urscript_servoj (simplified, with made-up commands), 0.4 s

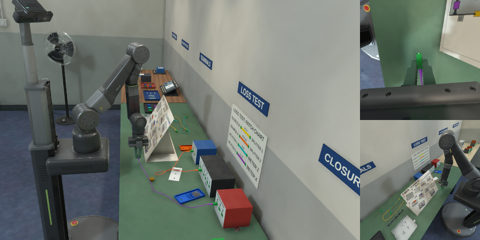R joints -21 50 126 3 5 -78, 336 38 57, -1 0 -100, 99 11 -1, 10. Torso joints 544. Base. Camera 222 -1448 923, 21 90 -39, 98 -21 6
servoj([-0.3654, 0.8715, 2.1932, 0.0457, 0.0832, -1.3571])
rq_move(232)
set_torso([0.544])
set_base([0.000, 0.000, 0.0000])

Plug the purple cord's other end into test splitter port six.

servoj([-0.0365, 0.8055, 2.2469, -0.0297, 0.0938, -1.2981])
rq_move(255)
set_base([0.000, 0.000, -0.0001])
